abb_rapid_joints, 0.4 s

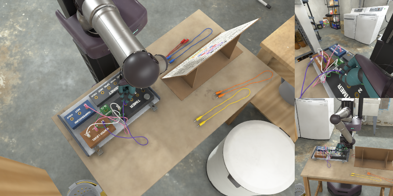R joints 10 80 27 122 97 -73 81, 261 -79 82, 31 -53 -79, -86 -51 0, 0, tips 15 37 124, 17 53 126, 6 43 72, -10 40 64, -21 39 58. Torso joints 867. Base. Camera 696 -234 1149, -33 21 -92, 63 77 -5
MoveAbsJ [9.5,80.2,26.8,122.0,96.8,-73.0,80.8], vmax, fine, tool0;
g_MoveTo 0.0;
Set_thumb [15.2,37.4,124.5];
Set_index [16.8,53.3,126.0];
Set_middle [6.0,43.4,72.0];
Set_ring [-9.9,40.3,63.6];
Set_little [-21.2,38.7,57.7];
Set_torso [866.7];
Set_base [0.0,0.0,0.0];

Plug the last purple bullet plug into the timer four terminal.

MoveAbsJ [9.1,81.4,26.3,120.8,96.4,-72.7,80.9], vmax, fine, tool0;
Set_thumb [16.0,50.2,120.5];
Set_index [18.3,39.1,121.0];
Set_middle [6.0,43.5,67.3];
Set_ring [-9.8,40.2,59.0];
Set_little [-20.2,39.7,54.7];
Set_base [0.2,0.0,0.0];
